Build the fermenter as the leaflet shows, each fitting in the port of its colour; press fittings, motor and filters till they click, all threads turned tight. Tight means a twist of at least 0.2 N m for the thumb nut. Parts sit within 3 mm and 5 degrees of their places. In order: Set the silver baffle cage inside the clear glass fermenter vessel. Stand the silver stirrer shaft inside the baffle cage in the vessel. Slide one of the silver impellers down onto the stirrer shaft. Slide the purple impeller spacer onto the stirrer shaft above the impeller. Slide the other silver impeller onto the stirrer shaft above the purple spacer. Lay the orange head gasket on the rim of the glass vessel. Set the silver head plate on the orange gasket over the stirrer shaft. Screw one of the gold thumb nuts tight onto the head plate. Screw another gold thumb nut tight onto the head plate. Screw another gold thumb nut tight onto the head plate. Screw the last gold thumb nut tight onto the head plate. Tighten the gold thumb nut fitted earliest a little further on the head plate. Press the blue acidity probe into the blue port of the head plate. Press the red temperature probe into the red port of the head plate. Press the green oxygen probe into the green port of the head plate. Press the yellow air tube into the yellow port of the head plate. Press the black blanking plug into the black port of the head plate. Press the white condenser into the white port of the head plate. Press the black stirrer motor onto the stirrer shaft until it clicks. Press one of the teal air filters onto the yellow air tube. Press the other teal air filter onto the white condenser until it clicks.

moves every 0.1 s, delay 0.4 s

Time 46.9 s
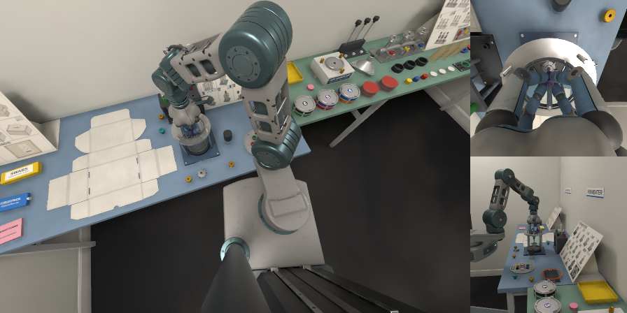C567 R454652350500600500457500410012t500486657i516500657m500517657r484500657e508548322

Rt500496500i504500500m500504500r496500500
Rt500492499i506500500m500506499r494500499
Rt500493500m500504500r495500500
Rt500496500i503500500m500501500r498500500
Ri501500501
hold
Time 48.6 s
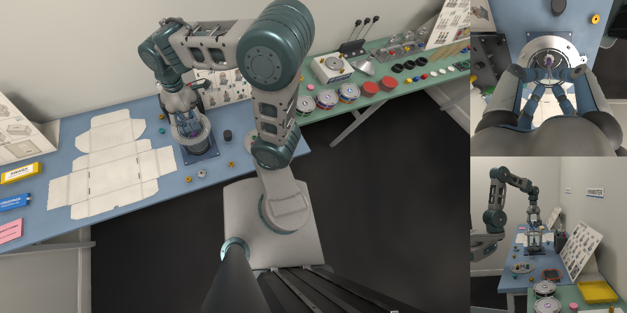C567 R454634350500600500457500410026t500478657i523500658m500523657r477500658e515545318

R503473486500498500500t500486501i514500500m500514501r487500500
R507482467500497500500t500489500m500512500
R510502450500497500500
R511516442500497499500
R511524443499497499500
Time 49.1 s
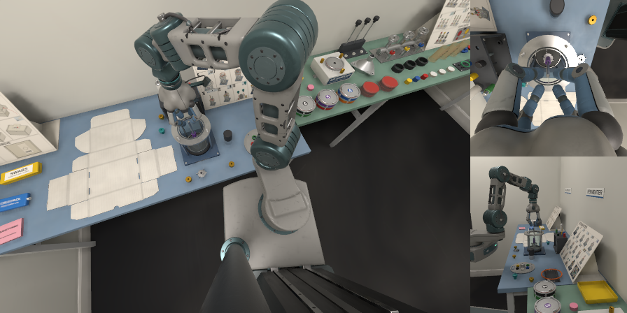C567 R455629348500600500458500409038t500471658i528500658m500528658r472500658e516545317

R510536450499497500500
R508546460499497500500
R505554476
R502557490e467503507
R501554498e464507509
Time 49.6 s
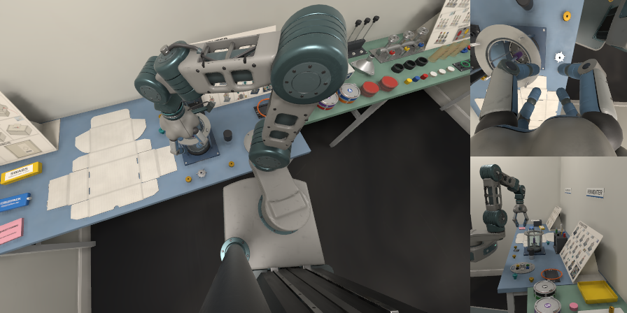C567 R460634322500600501463501407054t500464658i536500658m500536657r464500658e526543310

R501547500e467511507
R500537500e473510504
R500528501e480510503
R500516501
hold
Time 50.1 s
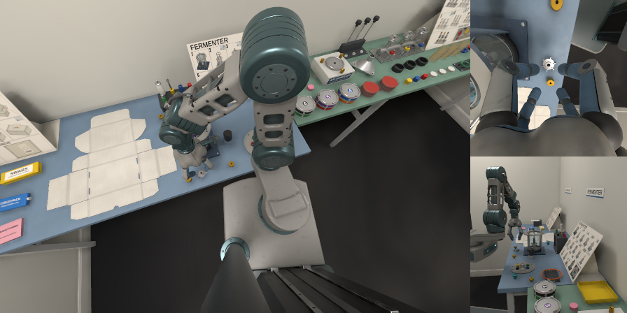C567 R462662313501600500465500406054t500464658i537500658m500537657r464500658e513545311

R500500500
hold
R500502500
R500514500
R500526499
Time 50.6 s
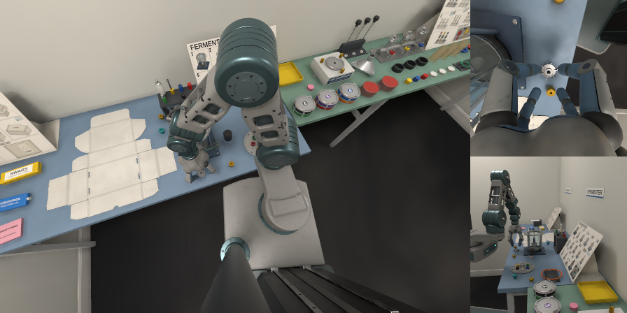C567 R462672313500600500465500406054t500464658i537500658m500537657r464500658e504548312

R500529499
R500524500
R500514500
hold
R500500500
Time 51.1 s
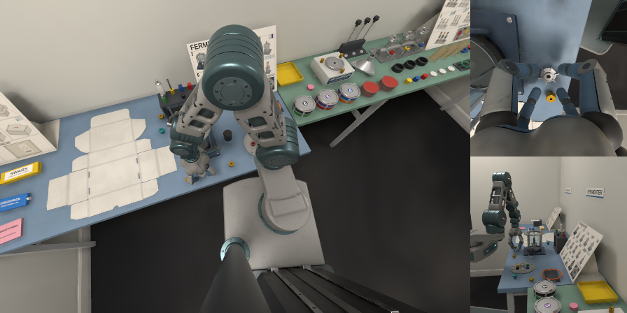C567 R462679313501600500465500406054t500464658i537500658m500537657r464500658e499551312

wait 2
Rt500505500i494500500m500495500r506500500
hold
Rt500506500i494500500m500495500
Rt500502499i498500499m500498499r503500499
Rt500504498i495500498m500494498r506500497
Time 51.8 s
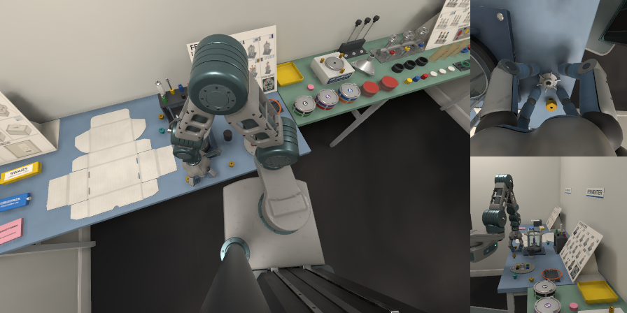C567 R462684313500600500465500406053t500464658i536500658m500536657r464500658e493554312

Rr505500498
Rt500504499i495500498m500493498r505500498
Ri497500499
hold
Rr501500500
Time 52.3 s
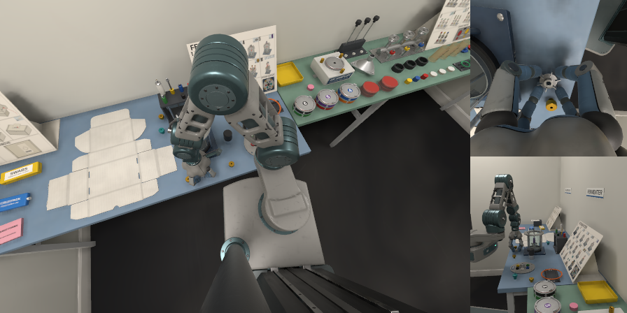C567 R462684313500600500465500406045t500469657i529500657m500533657r472500656e493554312

hold
Ri503500501r499500500
hold
Ri503500501
Ri503500501r499500500
hold
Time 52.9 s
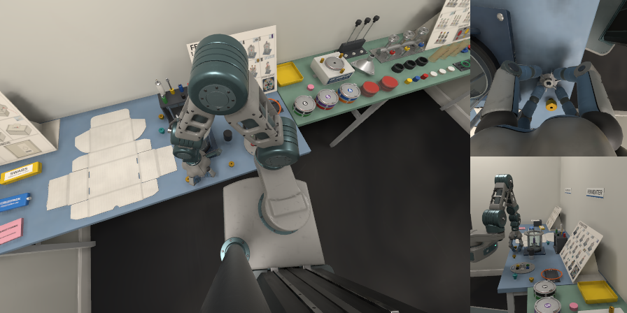C567 R462684313500600500465500406044t500469657i525500655m500532657r475500656e493554312

Rr499500500
hold
hold
hold
hold
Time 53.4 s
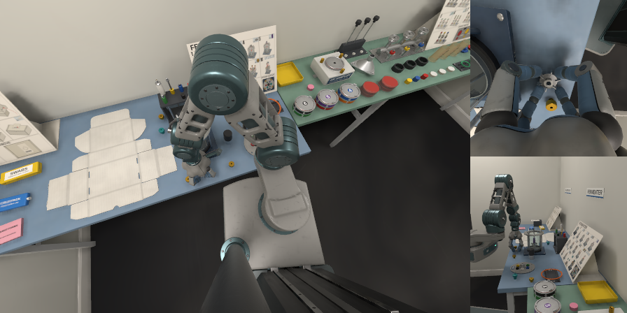C567 R462684313500600500465500406044t500469657i529500657m500532657r474500656e493554312

R500498500
R500495500
R500493500
R500492500
R500495500
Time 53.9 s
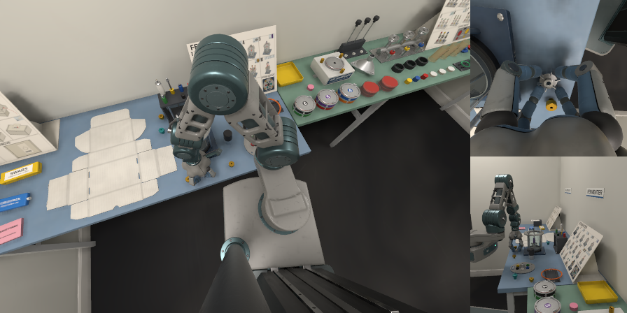C567 R462684313500600500465500406044t500469657i530500657m500532657r473500656e493554312

hold
hold
R500482500
R500463500
R501450500
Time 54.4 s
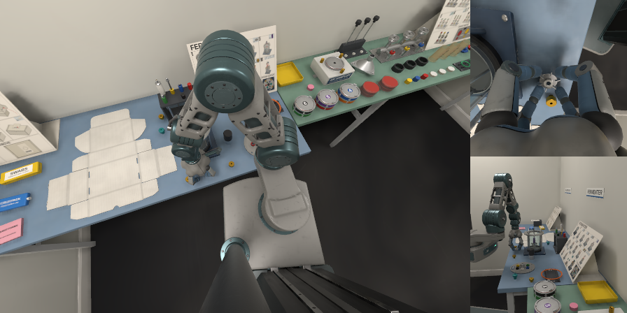C567 R462681313500600500465500406044t500469657i530500657m500532657r473500656e496552312

R501445500
R499442501
R499443504
R497446514
R495450525500501500500
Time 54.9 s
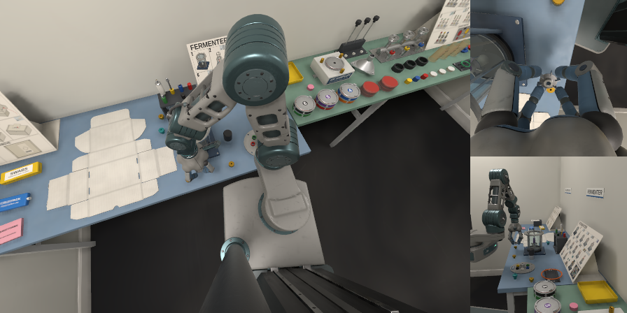C567 R462665313500600500465500406044t500469657i530500657m500532657r473500656e507547312

R494456536500502500500
R493461542500503499500
R491465545500503499500
R490467546500503500500
R491470545501503500500
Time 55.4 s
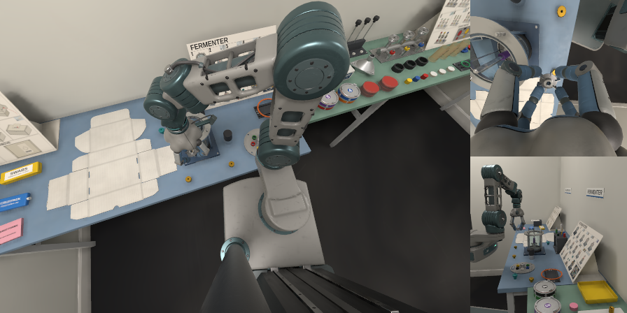C567 R460637320499600500464500407044t500469657i530500657m500532657r473500656e526543312

R493477540501503500500
R494495528
R497511515500501500500
R499512506
hold
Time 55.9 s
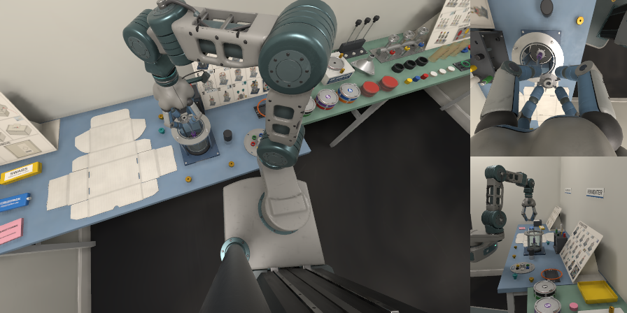C567 R456620343500600500459500409044t500469657i530500657m500532657r473500656e523544315

hold
hold
R500510500
R501520500
R501525500
